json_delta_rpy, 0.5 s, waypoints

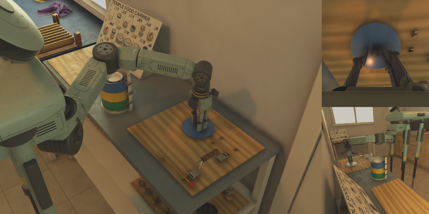R 771 -36 820, 0 0 -100, -10 -99 0, 40. Base. Camera 36 -776 1742, 46 63 -63, 80 -59 0

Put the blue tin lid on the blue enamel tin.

{"arm": {"position": {"x": 0.1, "y": -0.3, "z": -0.6}, "rotation": {"roll": 0.0, "pitch": -0.1, "yaw": -0.3}, "grip": 0.12}}
